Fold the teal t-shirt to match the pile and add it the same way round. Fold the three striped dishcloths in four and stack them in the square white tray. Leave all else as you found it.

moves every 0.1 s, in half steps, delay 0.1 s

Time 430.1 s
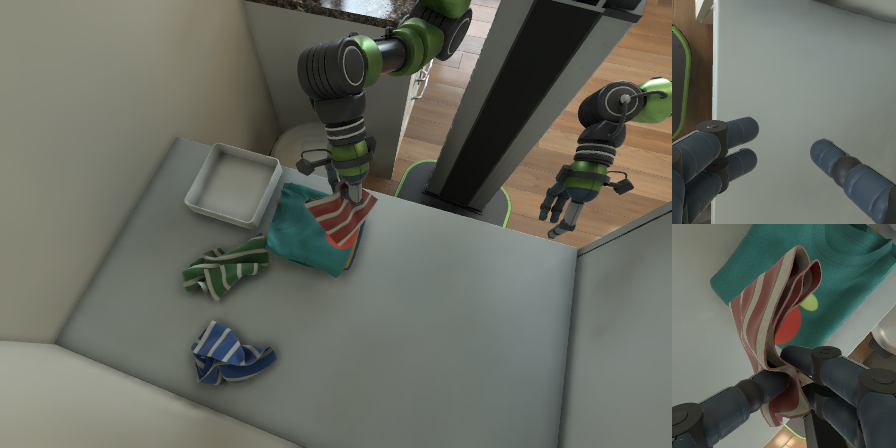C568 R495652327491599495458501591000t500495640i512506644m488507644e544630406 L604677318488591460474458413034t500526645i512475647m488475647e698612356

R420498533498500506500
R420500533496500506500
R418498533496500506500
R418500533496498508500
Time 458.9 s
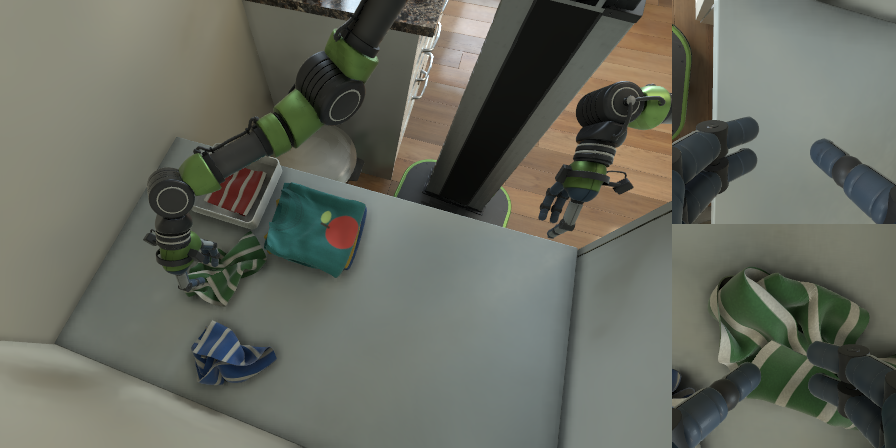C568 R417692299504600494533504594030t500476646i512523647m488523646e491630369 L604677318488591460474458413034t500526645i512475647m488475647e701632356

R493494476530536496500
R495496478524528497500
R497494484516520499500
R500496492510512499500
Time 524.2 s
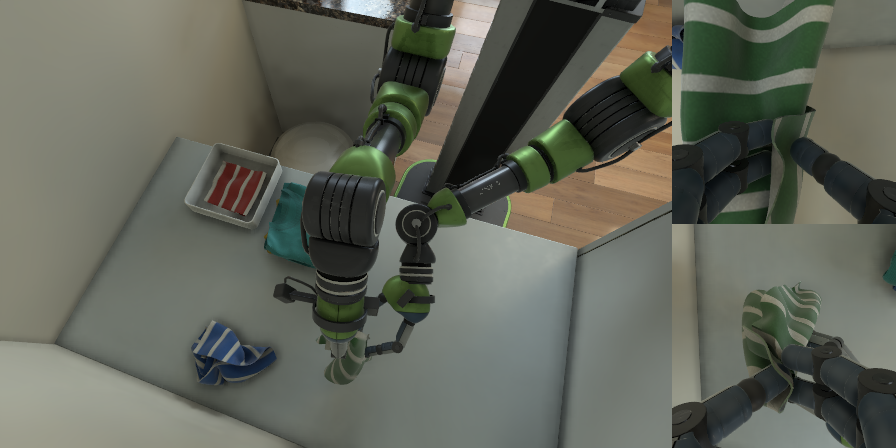C568 R496640263499599486511514598000t500495642i512507645m488506644e527620363 L505672259434535433571500430008t500513645i512488646m488488646e603621340

L506496502t500495500i500504500m500505500
Lt500495500i500504500m500505500
Lt500495500i500504500m500505500
L504498502t500495500i500505500m500505500
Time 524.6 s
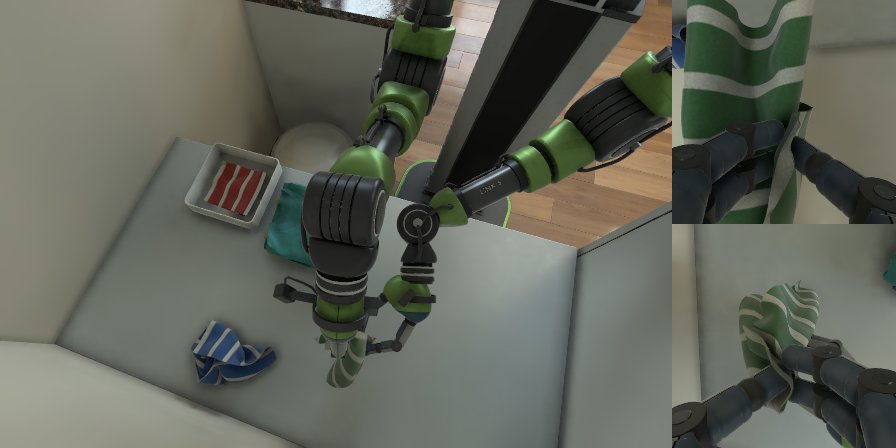C568 R496640263499599486511514598000t500495642i512507645m488506644e527620363 L506672259434535433571500430000t500508646i512492646m488493647e604621340

Lt500494499i500505500m500506499
Lt500498499i500506500m500506499
Lt500492496i500506497m500507497
Lt500480489i500515492m500516492
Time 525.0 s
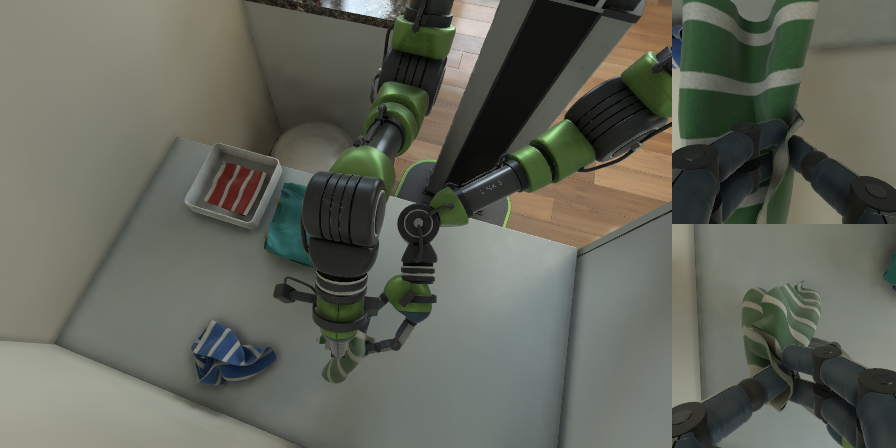C568 R496640263499599486511514598000t500495642i512507645m488506644e527620363 L506672259434535433571500430000t500507647i512494648m488495648e604621340

Lt500470481i500522487m500524486
Lt500468479i500524486m500526485
hold
hold
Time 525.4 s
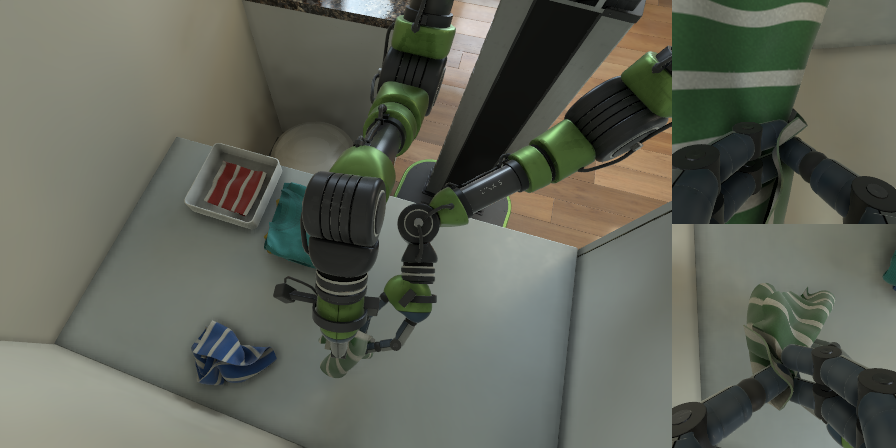C568 R496640263499599486511514598000t500495641i512507645m488506644e527620363 L506672259434535433571500430000t500505646i512495647m488497647e604621340

hold
R502496502 L508498504500504500500
R504494504502498500500 L516496505502510498500
R504492506504498500500 L531494508504522496500
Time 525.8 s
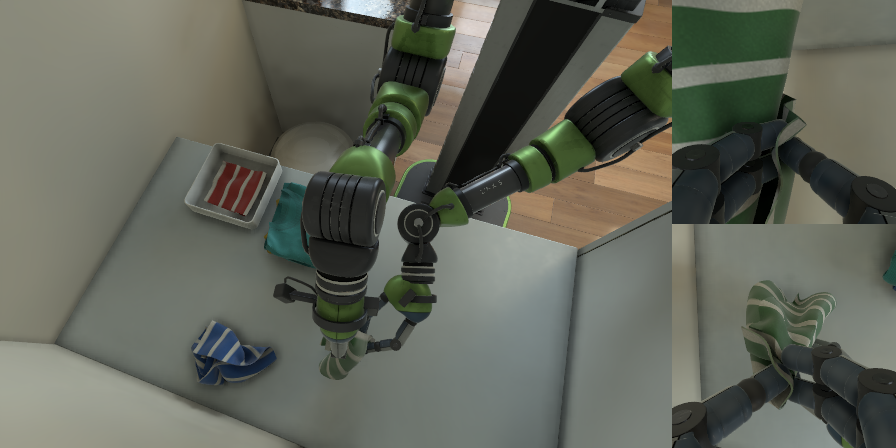C568 R496640263499599486511514598000t500495641i512507645m488506644e527620363 L506672259434535433571500430000t500505646i512495647m488497647e605622340

R507490510504496500500 L541488512506532494500
R507488512506494502500 L549486513506538492500
R507486512 L551480513506540492500
R505486512504494500500 L549476513505542488500
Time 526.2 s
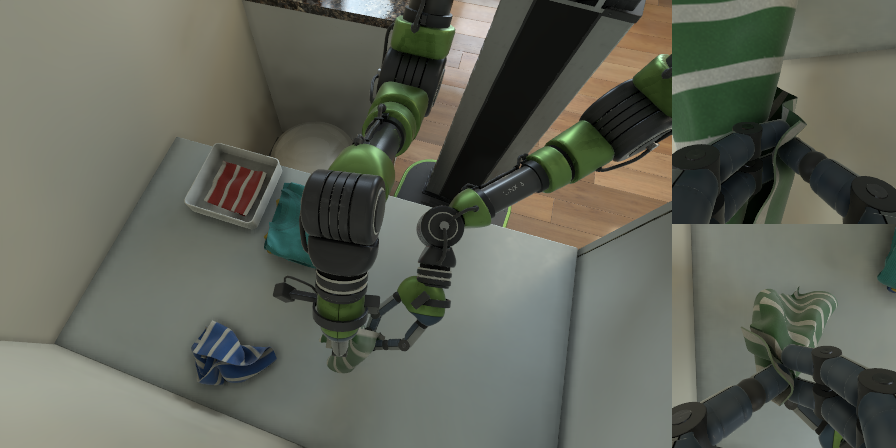C568 R496639264499599488509512599000t500495641i512507645m488506644e527620363 L511671260427539444561500421000t500505646i512495647m488497647e615626343

R505486514504494500500 L545474511505542486500
R503486514 L543472510503542484500
R503486514504496500500 L541470508503542484500
R503486514502496500500 L539468508503542484500
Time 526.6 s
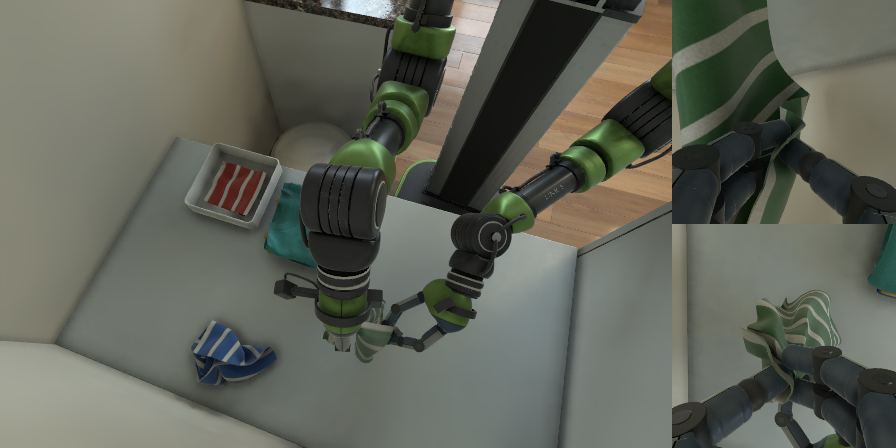C568 R497637266499599490506510599000t500495641i512507645m488506644e526620362 L517668262420546462542499409000t500505646i512495647m488497647e626629346

R503488514502496500500 L538464506503540484500
R503486516502494500500 L536462506503540482500
R503486516 L534460504503540482500
R501486516504494500500 L530458502503542482500
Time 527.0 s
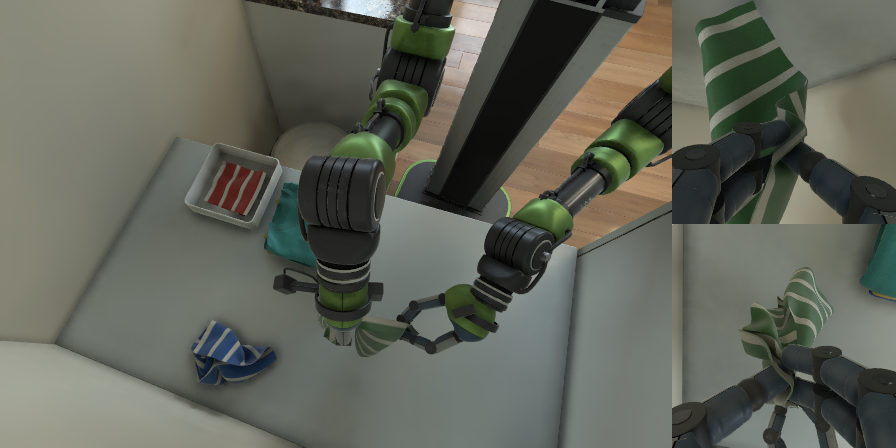C568 R497636268500600491504509600000t500495641i512507645m488506644e526620363 L523664264418554481522499402000t500504646i512495647m488497647e631630347

R501488516 L526460502503540484500
R501490512 L520464503503534486500
R501490510502498500500 L514472503501526490500
L508482504502518494500
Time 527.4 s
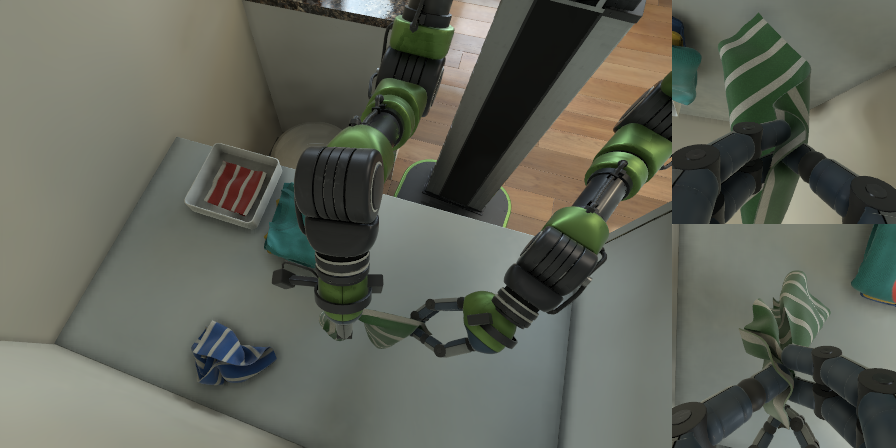C568 R497634270500600493502507600000t500495641i512507645m488506644e526620363 L527658264421562498502499400000t500504646i512496647m488497647e631629345

R502494506500498500500
hold
R502498502
hold
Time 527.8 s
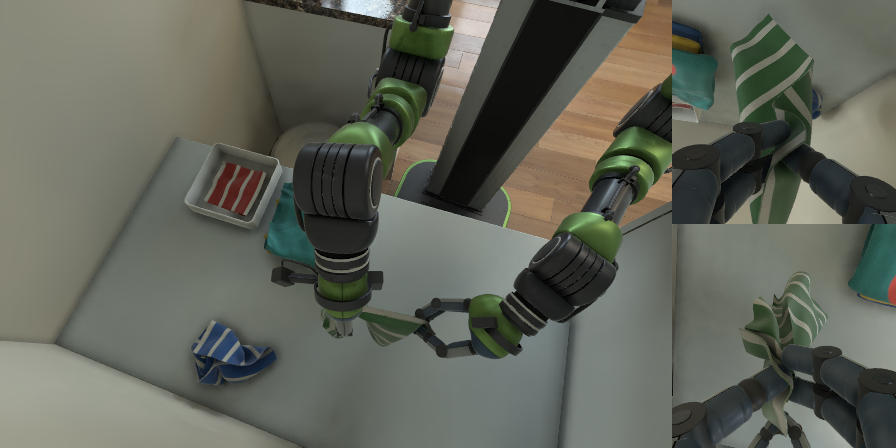C568 R497633270500600493501507600000t500495641i512507645m488506644e526620363 L528656264423564505494500400000t500504646i512496647m488497647e630629343

hold
hold
hold
hold
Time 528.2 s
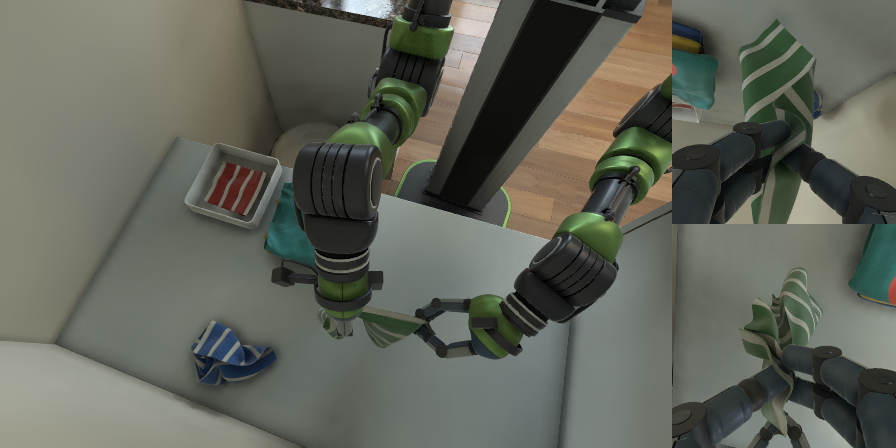C568 R497633270500600493501507600000t500495641i512507645m488506644e526620363 L528656264423564505494500400000t500504646i512496647m488497647e630629343

hold
hold
hold
hold
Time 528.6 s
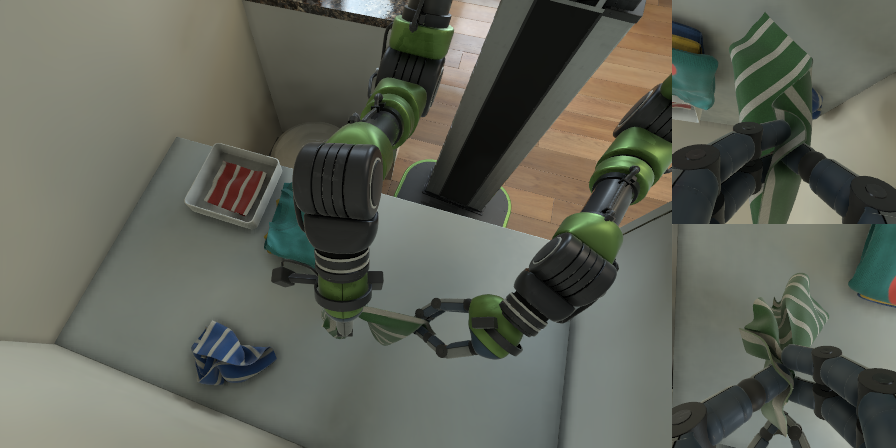C568 R497633270500600493501507600000t500495641i512507645m488506644e526620363 L528656264423564505494500400000t500504646i512496647m488497647e630629343

hold
hold
hold
hold
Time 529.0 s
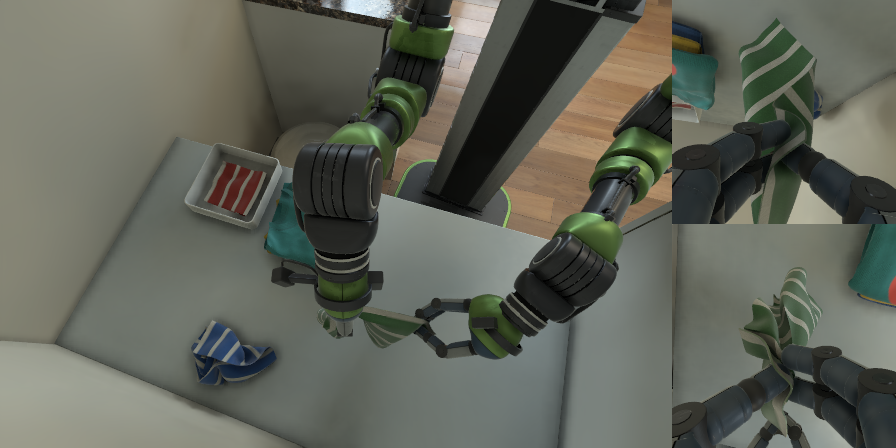C568 R497633270500600493501507600000t500495641i512507645m488506644e526620363 L528656264423564505494500400000t500504646i512496647m488497647e630629343

hold
hold
hold
hold
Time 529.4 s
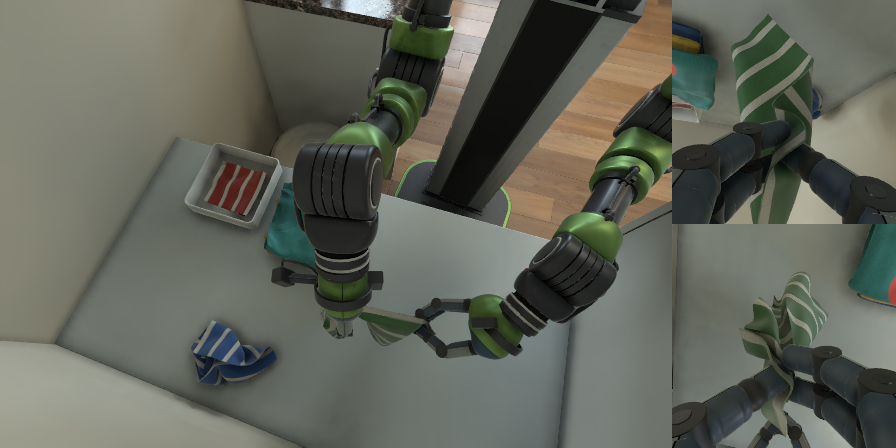C568 R497633270500600493501507600000t500495641i512507645m488506644e526620363 L528656264423564505494500400000t500504646i512496647m488497647e630629343

hold
hold
R502498504 L504496502500500498500
R502498506500500498500 L508490504498502496500
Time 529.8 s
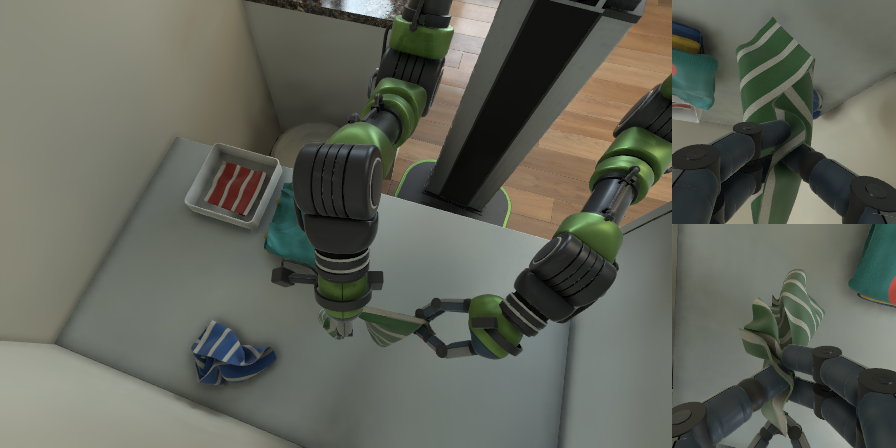C568 R497633270500600493501507600000t500495641i512507645m488506644e526620363 L528656264423564505494500400000t500504646i512496647m488497647e630629343

R504498508500500496500 L512482505496502492500
R507500510500498494500 L519474509495504486500
R509500514499498490500 L525466511493506482500
R511502517499498488500 L531456514493508476500
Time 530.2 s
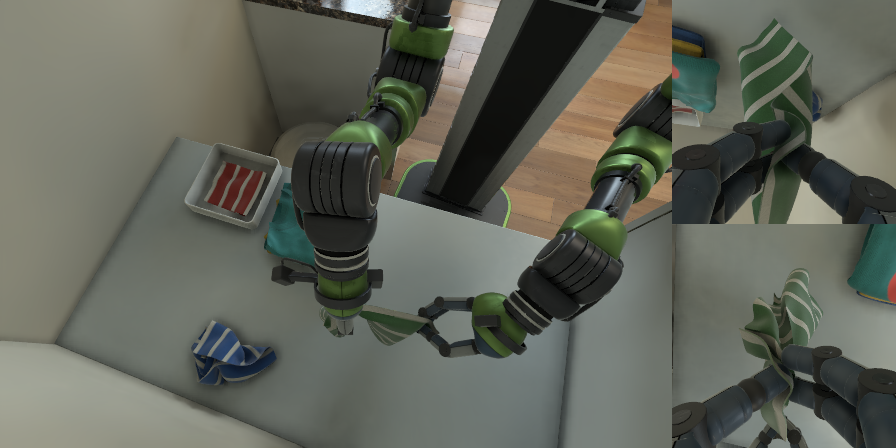C568 R497633271502600493500507600000t500495641i512507645m488506644e526620363 L530654265426567505493499400000t500504646i512496647m488497647e630629344

R513502519501498486500 L533452516491510475500
R515504519501496486500 L533448516488510473500
R517506519501496484500 L531448518488510471500
R517508519499496484500 L529448518488510471500
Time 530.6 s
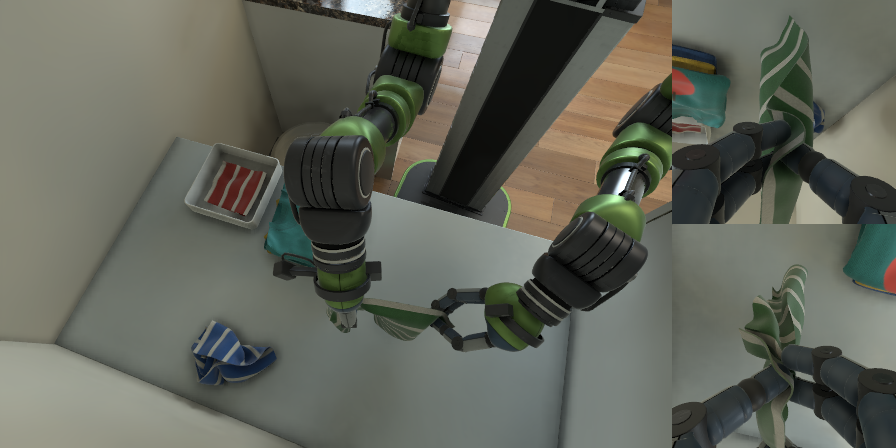C568 R499634273508599493500507600000t500495641i512507645m488506644e525621365 L535648267435576504488495401000t500504645i512496647m488497647e630629343

R517508519499498484500 L527450518490512469500
R517510519499498484500 L523452519490512469500
R519510519501496484500 L519454519488512469500
R519512519501496484500 L515456521488510471500
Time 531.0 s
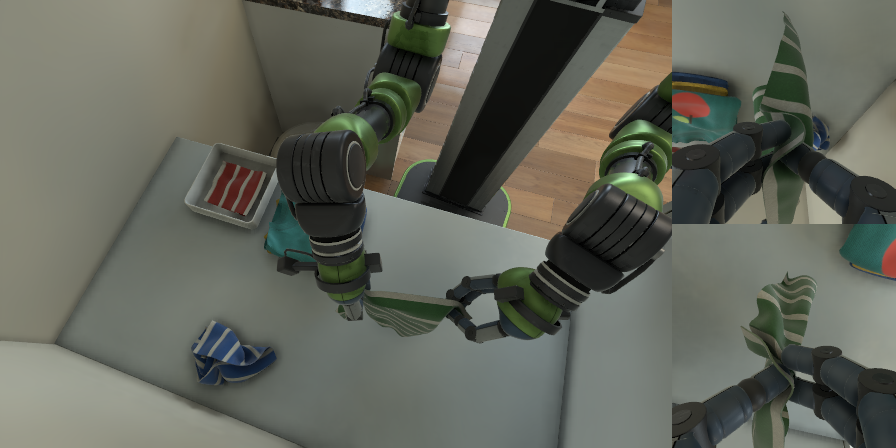C568 R502635276517598493499507600000t500495641i512507645m488506644e525622367 L539640269448585503482492402000t500504645i512496647m488496647e627628342

R519512519501496480500 L511458523488508473500
R521514519500498474500 L507458524491504477500
R521518519502498470500 L505460524491502479500
R521522519502498468500 L504460526491500480500
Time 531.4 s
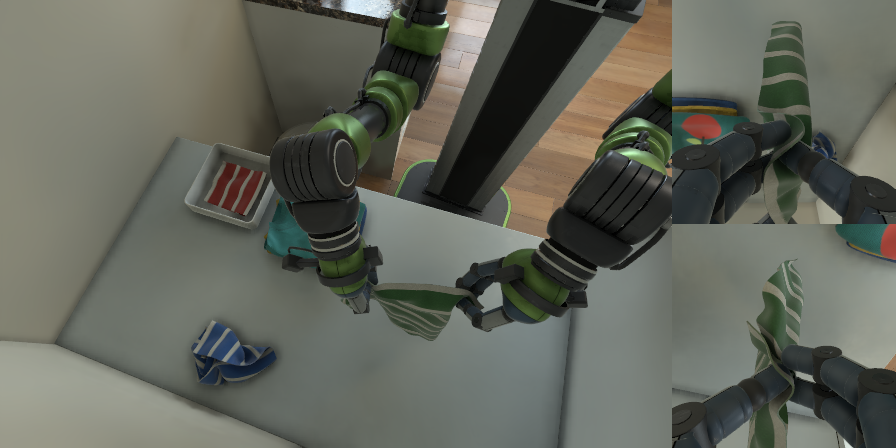C568 R505637279527596494497507600000t500495641i512507645m488506644e525623369 L541634272461592499476489404000t500504645i512496646m488496647e623627340

R521528517502498466500 L504462526489500481500
R523530517502498466500 L502462526489500483500
R523532517502498464500 L499466524491500482500
R525532517502498464500 L499466522491500482500
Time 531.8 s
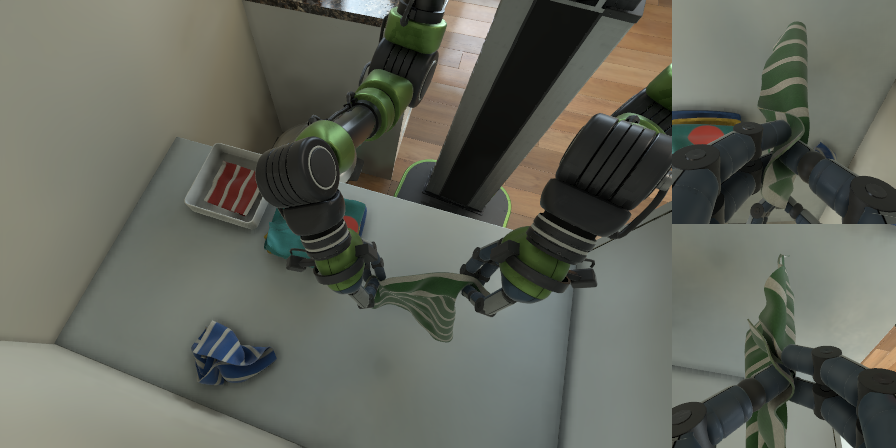C568 R509641281543590496497506600000t500495641i512507645m488506644e524623371 L542628276471596494474486404000t500504645i512496646m488496647e619626339

R525532515502498464500 L497470520491500482500
R527532512502498466500 L497474520491500482500
R529528512502498468500 L497476516491500484500
R531526510500498468500 L497478514491500486500
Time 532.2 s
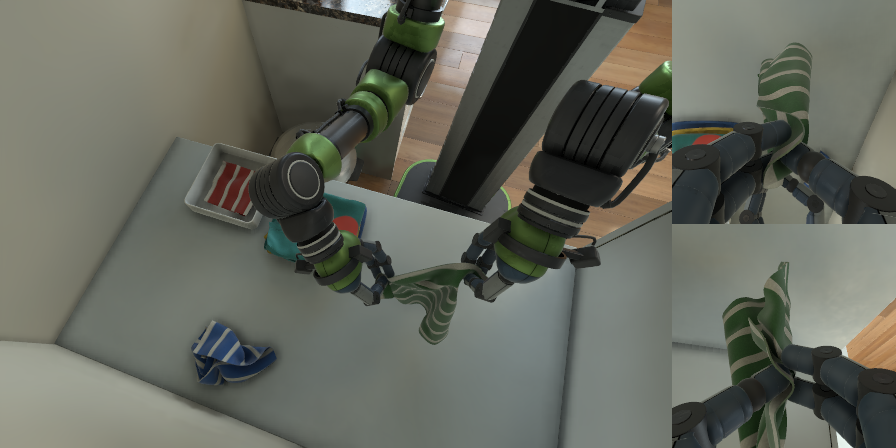C568 R513646283560580497497505600000t500495641i512507645m488506644e523624374 L541624279480597489473484405000t500504645i512496646m488496648e615625339

R533524508500498470500 L497480512491500488500
R534524506500498472500 L497482510493502490500
R534522504500498472500 L497484510493502490500
R536522504500498474500 L496486508496502492500
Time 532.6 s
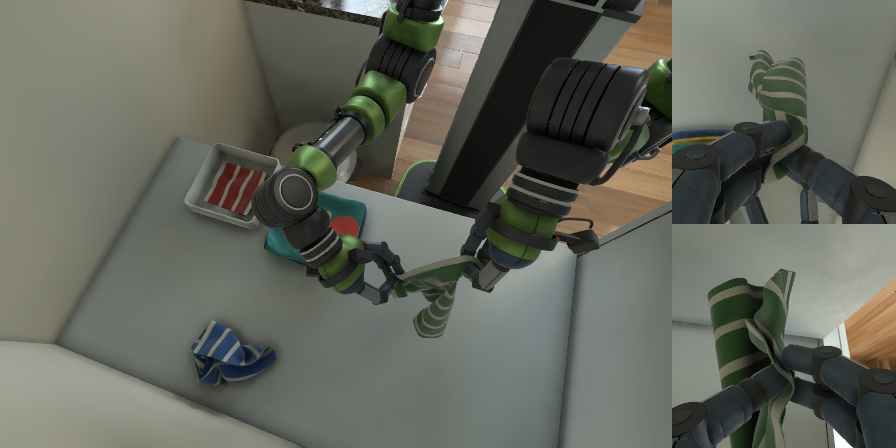C568 R517650284572569498497505600000t500495641i512507645m488506644e524624375 L541621280486598485472482406000t500504645i512496646m488496648e611624339

R538520502500500474500 L496488508496502492500
R538520500501500476500 L496488508496502492500
R534518500501500478500 L496490506496500494500
R530514500501498482500 L496492504496500494500
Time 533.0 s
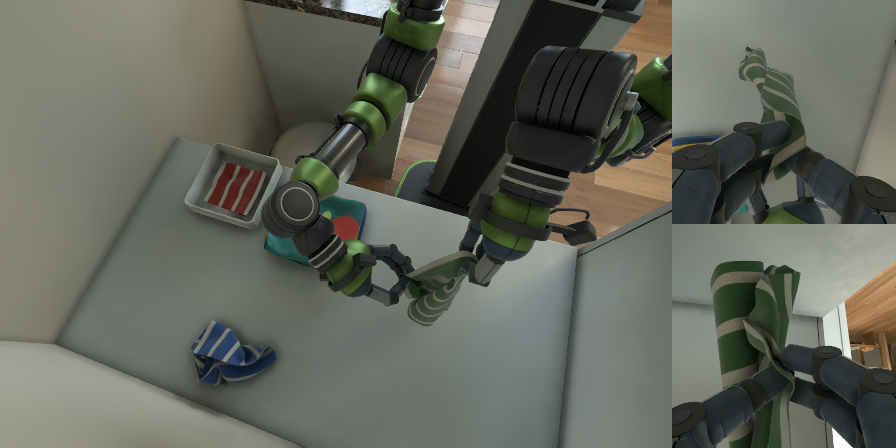C568 R523653285581558499497505600000t500496641i512507645m488506644e524625376 L540619281491598483470481407000t500504645i512496646m488496648e609623339

R524510501499500486500
R518506499499500490500 L500496502
hold
R506502502
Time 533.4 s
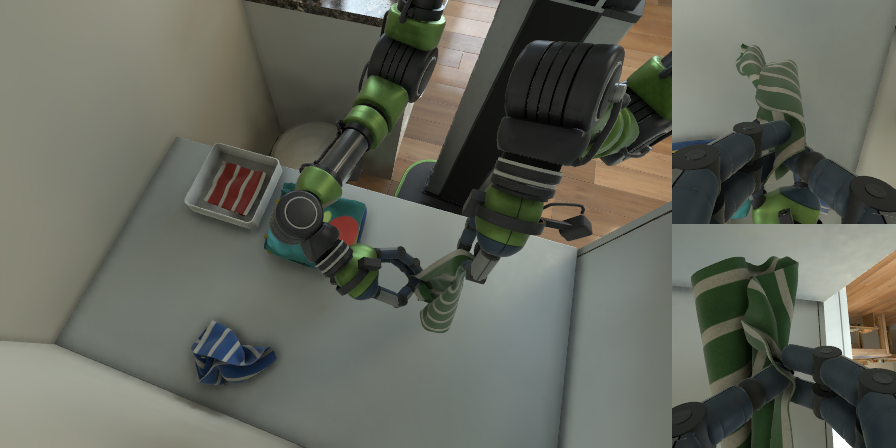C568 R527655284586551499497506600000t500496641i512507645m488506644e525625376 L539618282493598481469480407000t500504645i512496646m488496648e608623339

L502496502
hold
hold
hold
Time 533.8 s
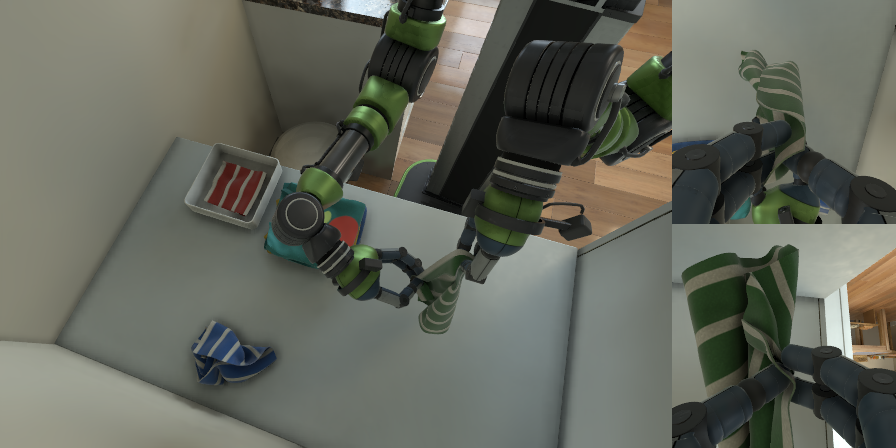C568 R528655284587550499497506600000t500496641i512507645m488506644e525625376 L539618282493598481469480407000t500504645i512496646m488496648e608623339

hold
hold
hold
hold
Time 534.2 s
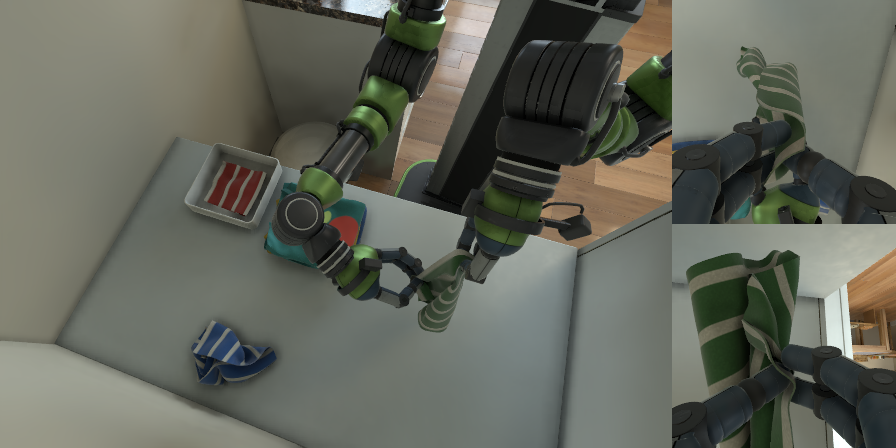C568 R527655284587550499497506600000t500496641i512507645m488506644e525625376 L539618282493598481469480407000t500504645i512496646m488496648e608623339

hold
hold
hold
hold
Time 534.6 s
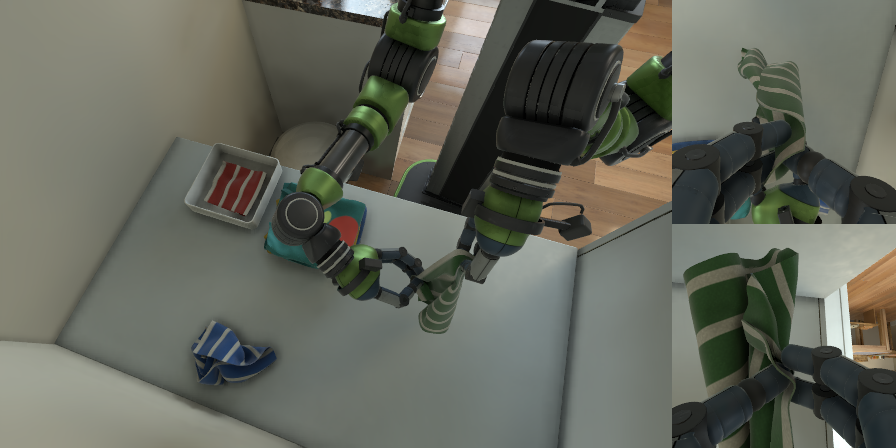C568 R527655284587550499497506600000t500496641i512507645m488506644e525625376 L539618282493598481469480407000t500504645i512496646m488496648e608623339

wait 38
Rt500514492i500486493m500488494
Rt500501499i500497498m500499499
Rt500491503i500506501m500507502
Rt500489504i500508502m500509503
Rt500488504i500508502m500509503
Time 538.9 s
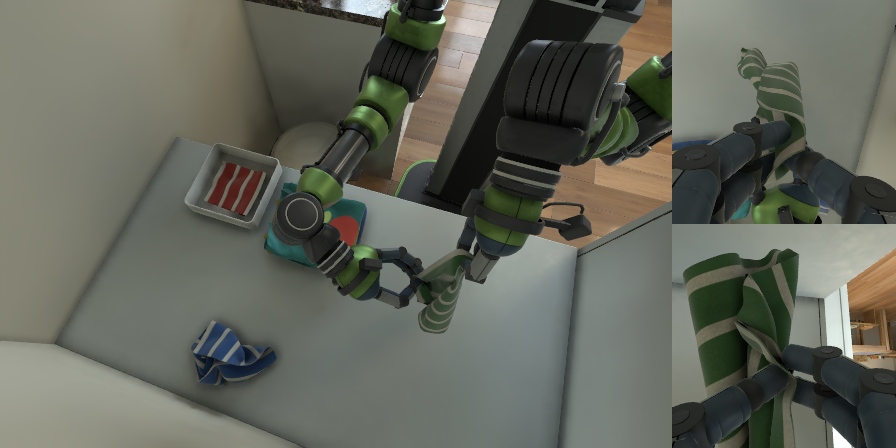C568 R527655284587550499497506600000t500493642i512508645m488508645e525625376 L539618282493598481469480407000t500504645i512496646m488496648e608623339

Rt500493502i500505501m500505501
Rt500498500i500502500
hold
hold
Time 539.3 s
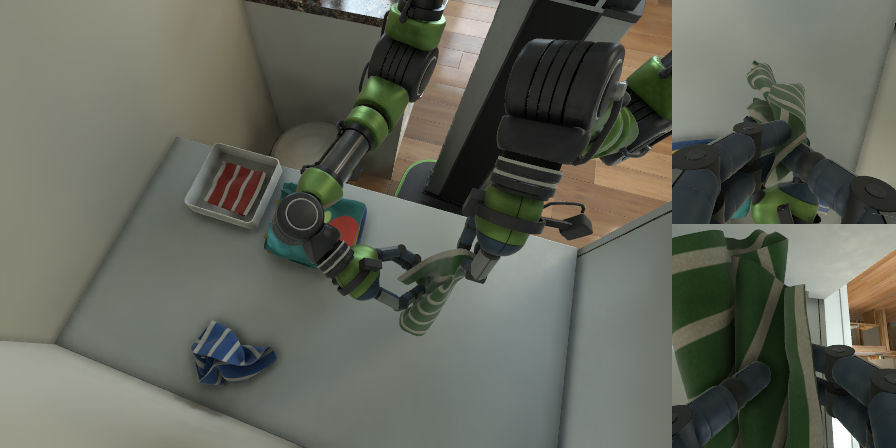C568 R527655284587550499497506600016t500482646i512516647m488516647e525625376 L539618282493598481469480407000t500504645i512496646m488496648e607622339

hold
hold
hold
hold
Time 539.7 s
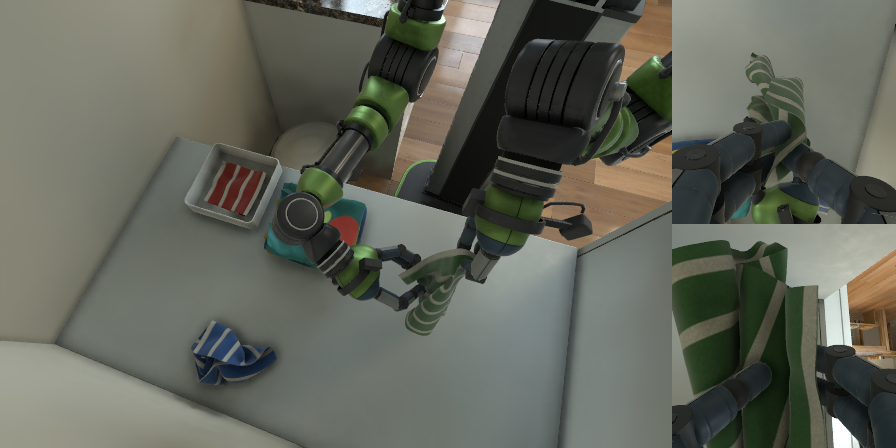C568 R527655284587550499497506600015t500483645i512516647m488516647e525625376 L539618282493598481469480407000t500504645i512496646m488496648e607622339

hold
hold
hold
hold
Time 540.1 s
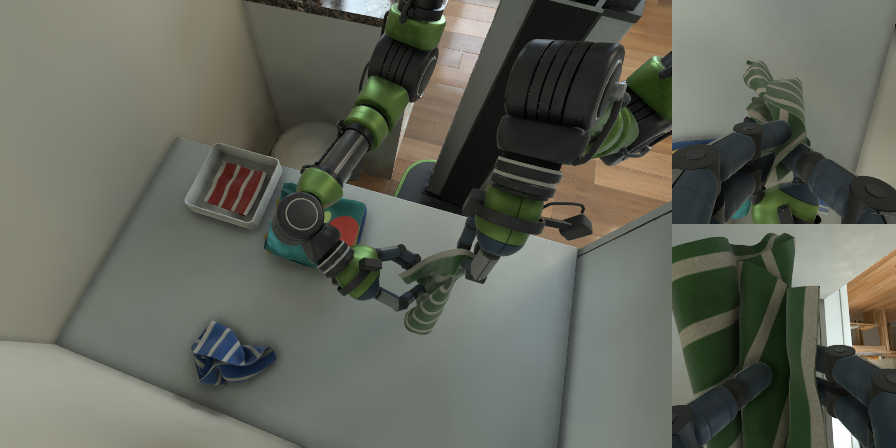C568 R527655284587550499497506600015t500483645i512516647m488516647e525625376 L539618282493598481469480407000t500504645i512496646m488496648e607623339

hold
hold
hold
hold
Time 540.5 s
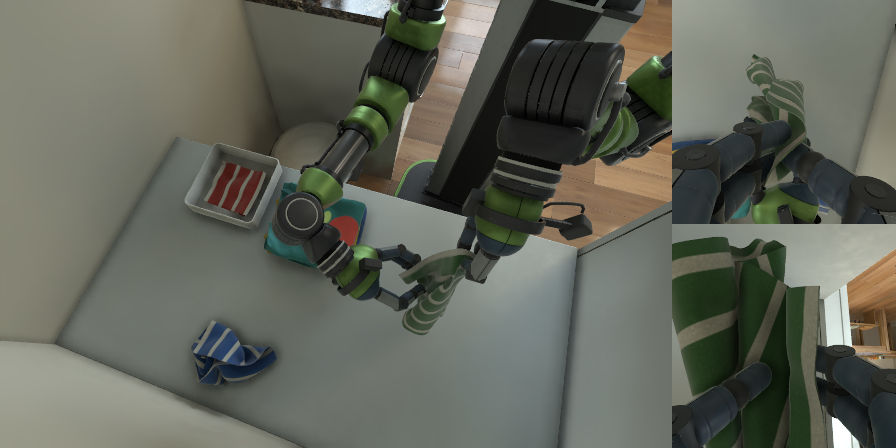C568 R527655284587550499497506600015t500483645i512516647m488516647e525625376 L539618282493598481469480407000t500504645i512496646m488496648e607623339

hold
hold
hold
hold
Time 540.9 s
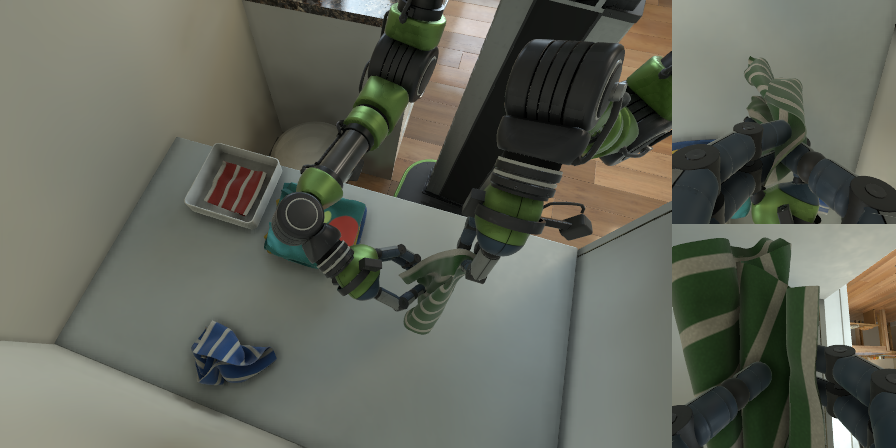C568 R527655284587550499497506600015t500483645i512516647m488516647e525625376 L539618282493598481469480407000t500504645i512496646m488496648e607623339

hold
hold
hold
hold
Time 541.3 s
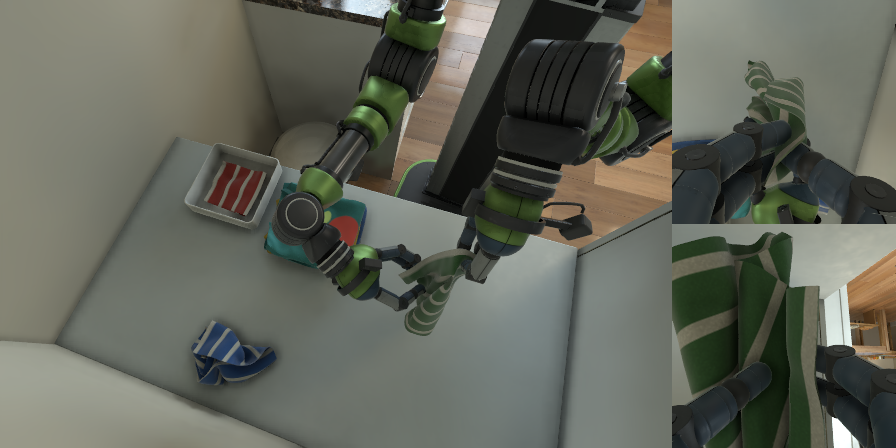C568 R527655284587550499497506600015t500483645i512516647m488516647e525625376 L539618282493598481469480407000t500504645i512496646m488496648e607623339

hold
hold
hold
hold
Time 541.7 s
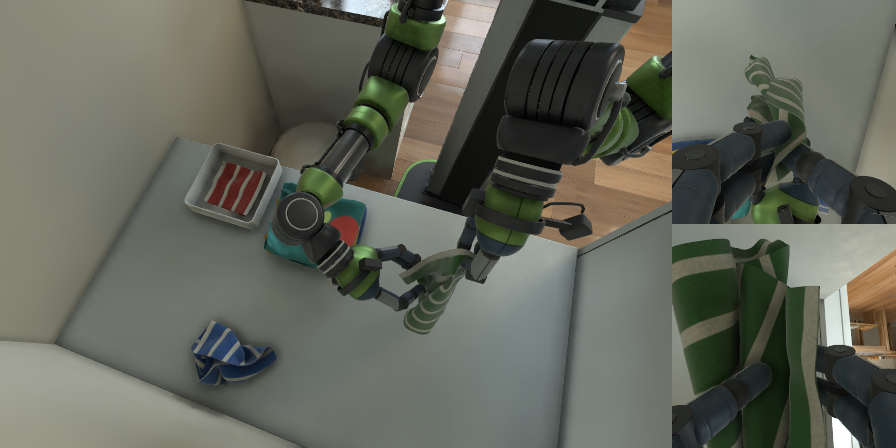C568 R527655284587550499497506600015t500483645i512516647m488516647e525625376 L539618282493598481469480407000t500504645i512496646m488496648e607623339

hold
hold
hold
hold
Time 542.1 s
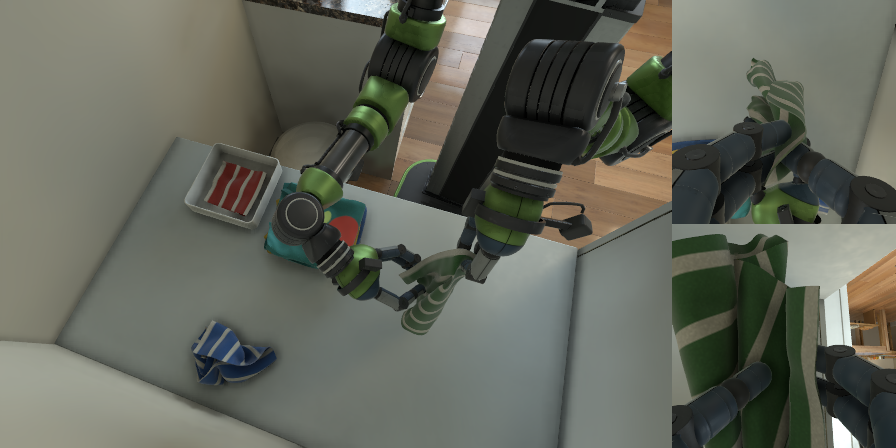C568 R527655284587550499497506600015t500483645i512516647m488516647e525625376 L539618282493598481469480407000t500504645i512496646m488496648e607623339

hold
hold
hold
hold
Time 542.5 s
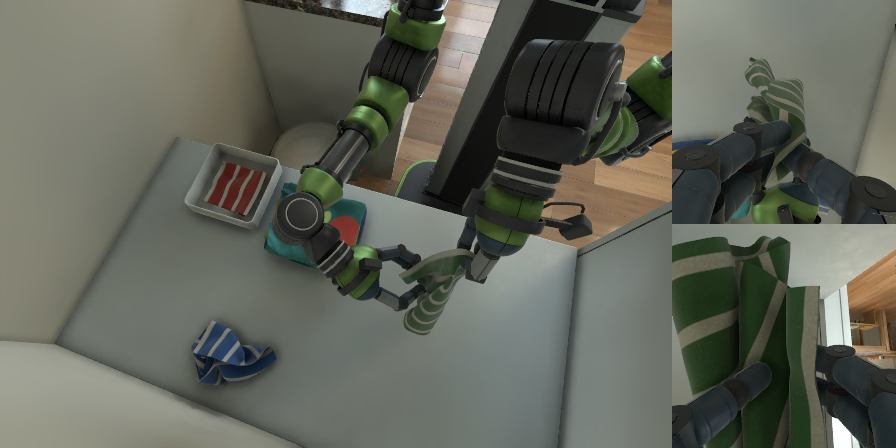C568 R527655284587550499497506600015t500483645i512516647m488516647e525625376 L539618282493598481469480407000t500504645i512496646m488496648e607623339

hold
hold
hold
hold
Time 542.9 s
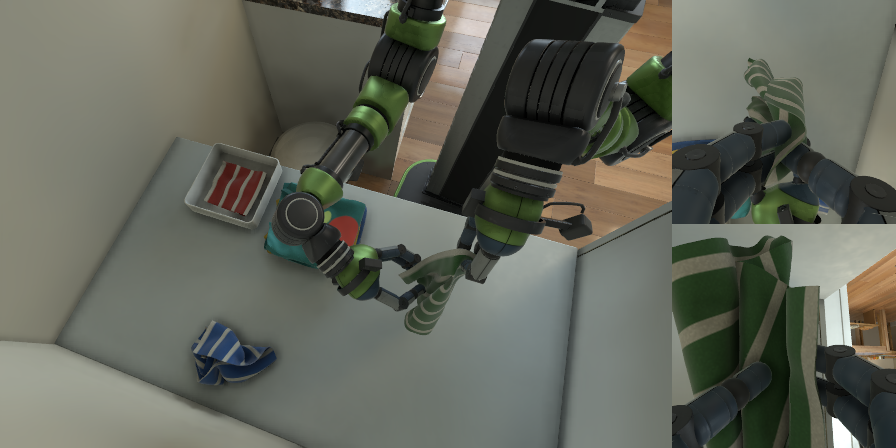C568 R527655284587550499497506600015t500483645i512516647m488516647e525625376 L539618282493598481469480407000t500504645i512496646m488496648e607623339

hold
hold
R502504502
R502508502
R500516502500500498500
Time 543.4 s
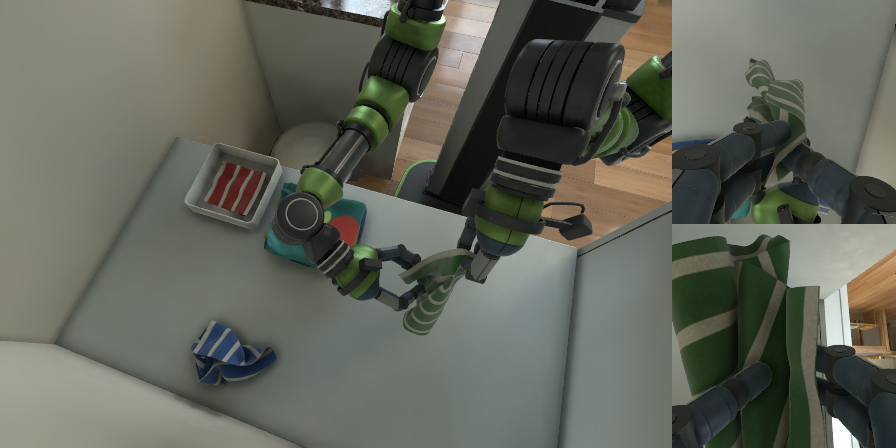C568 R527656284587550499497506600015t500483645i512516647m488516647e525625376 L539618282493598481469480407000t500504645i512496646m488496648e607622339

R500520502
R498524502500500496500
R498526502
R498526504500500496500
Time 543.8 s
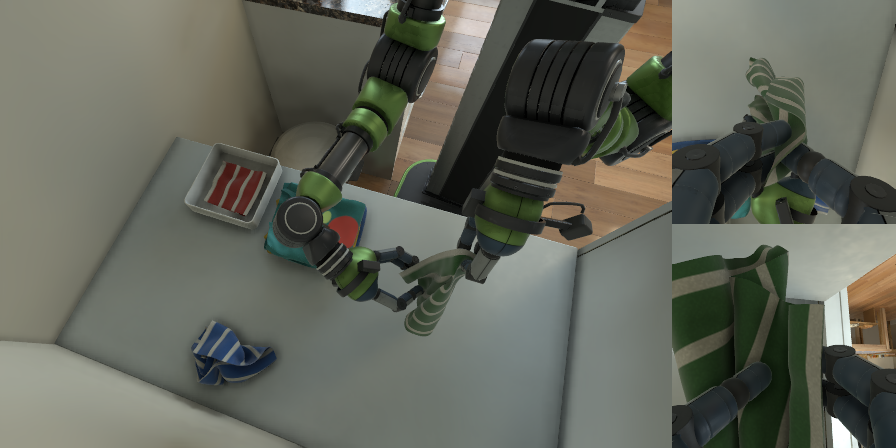C568 R527659284587548499498506600015t500483645i512516647m488516647e524625375 L539618282493598481469480407000t500504645i512496646m488496648e607623339

R500526504
R500526504500500496500
R500524502
R500522502
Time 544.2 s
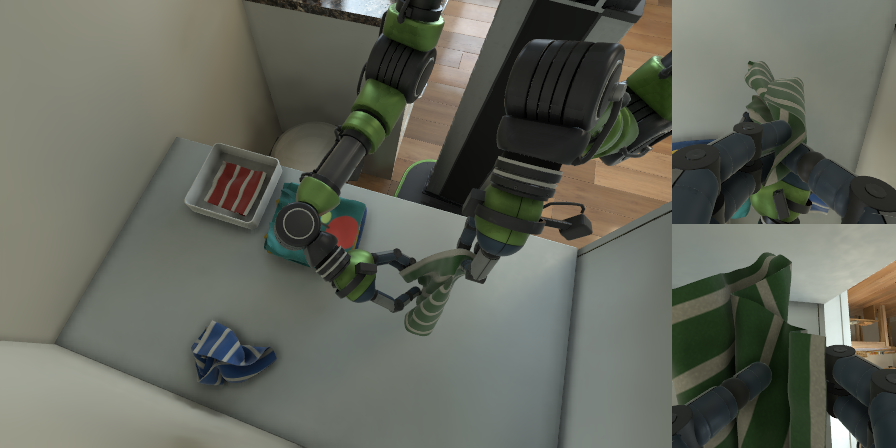C568 R527663285588547500497506600015t500483645i512516647m488516647e524624375 L539618282493598481469480407000t500504645i512496646m488496648e607623339

R500518502500500498500
hold
hold
hold
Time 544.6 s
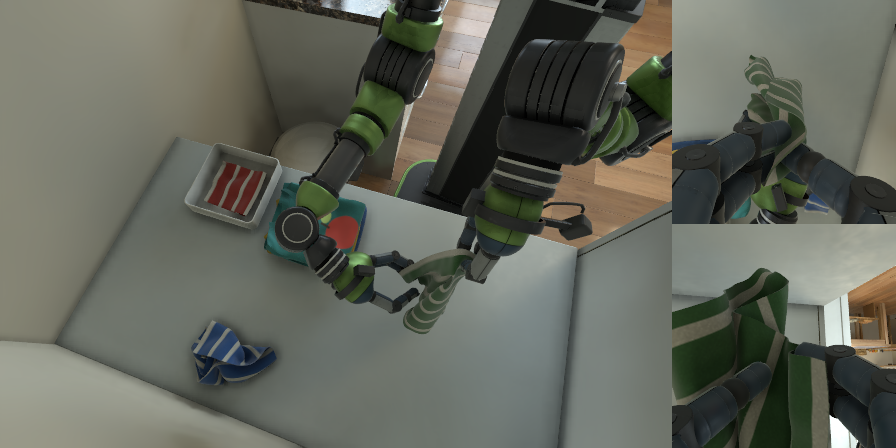C568 R526666285589545500498506600015t500483645i512516647m488516647e523624374 L539618282493598481469480407000t500504645i512496646m488496648e607623339

hold
hold
hold
hold
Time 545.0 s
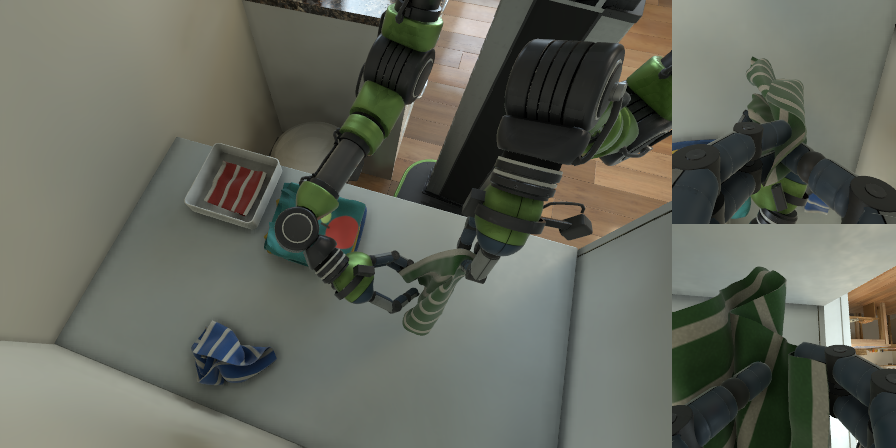C568 R526666285589545500498506600015t500483645i512516647m488516647e523624374 L539618282493598481469480407000t500504645i512496646m488496648e607623339

hold
hold
hold
hold
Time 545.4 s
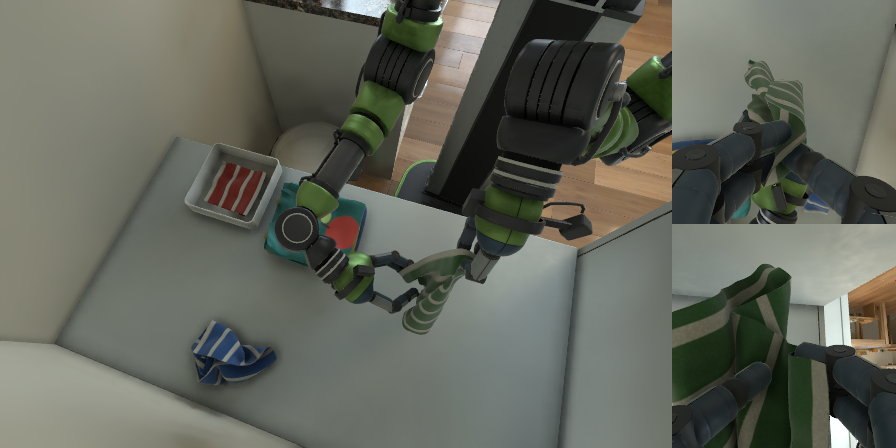C568 R526666285589546500498506600015t500483645i512516647m488516647e523624374 L539618282493598481469480407000t500504645i512496646m488496648e607623339

hold
hold
hold
hold
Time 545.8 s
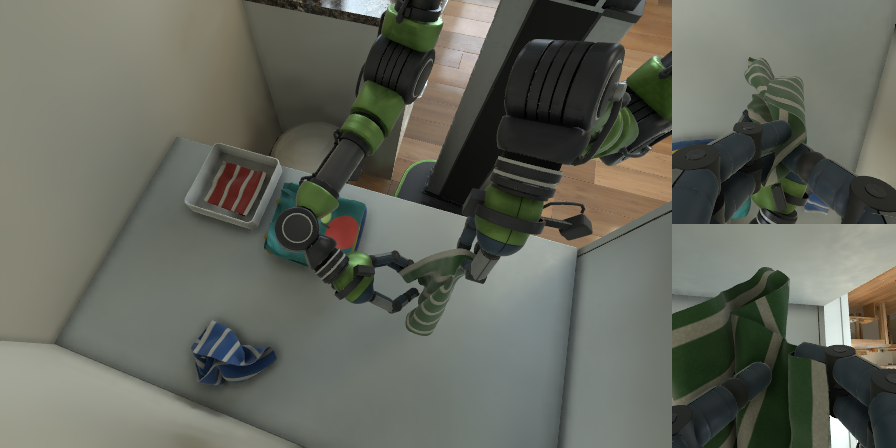C568 R526666285589546500498506600015t500483645i512516647m488516647e523624374 L539618282493598481469480407000t500504645i512496646m488496648e607623339

hold
hold
hold
hold
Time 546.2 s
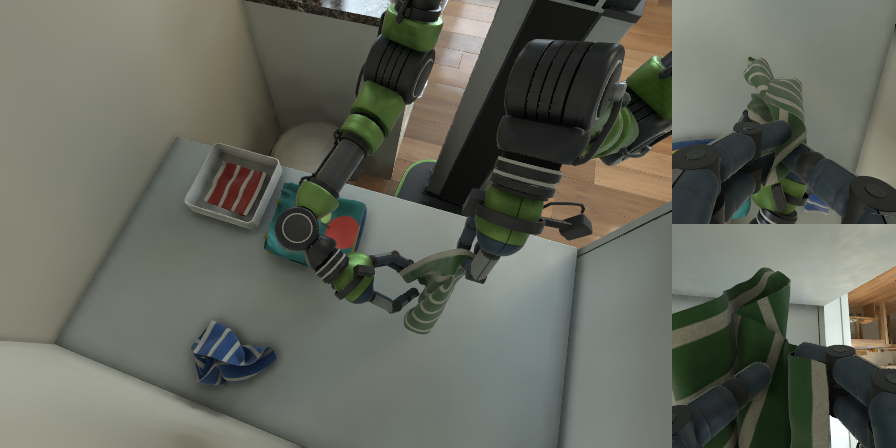C568 R526666285589545500498506600015t500483645i512516647m488516647e523624374 L539618282493598481469480407000t500504645i512496646m488496648e607623339

hold
hold
hold
hold
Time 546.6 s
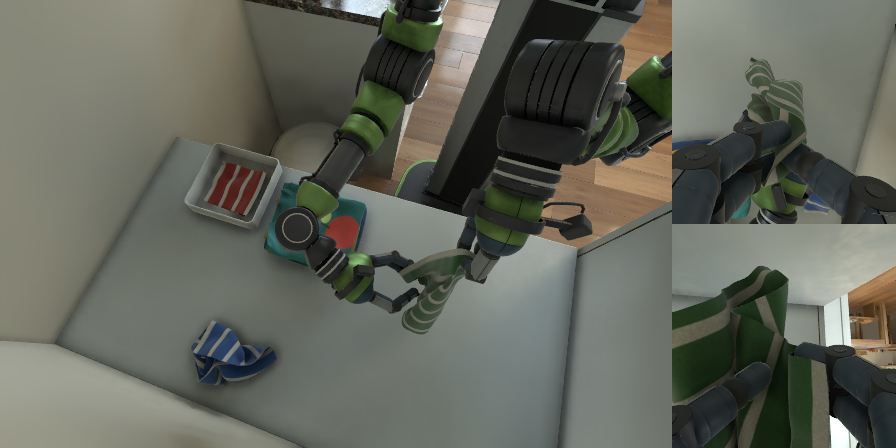C568 R526666285589546500498506600015t500483645i512516647m488516647e523624374 L539618282493598481469480407000t500504645i512496646m488496648e607623339

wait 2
R502494500
R502488500
R502484502
R502482502
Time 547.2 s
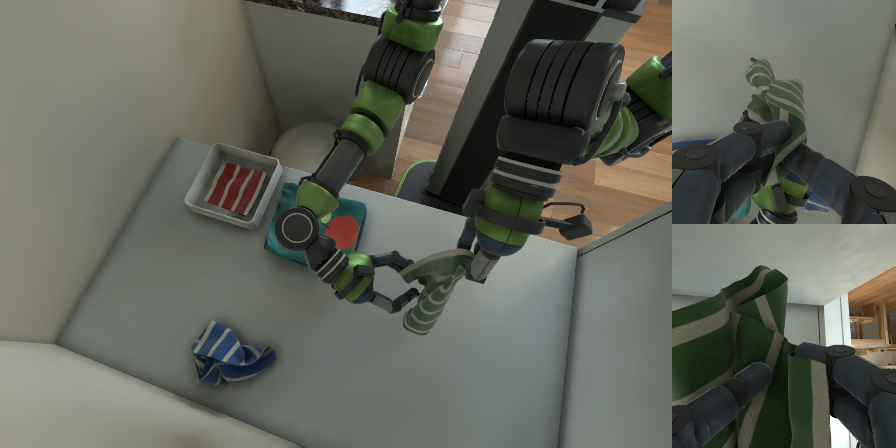C568 R526666285589546500498506600015t500483645i512516647m488516647e523624374 L539618282493598481469480407000t500504645i512496646m488496648e607623339

R502482502
R502484502
R502488502
hold
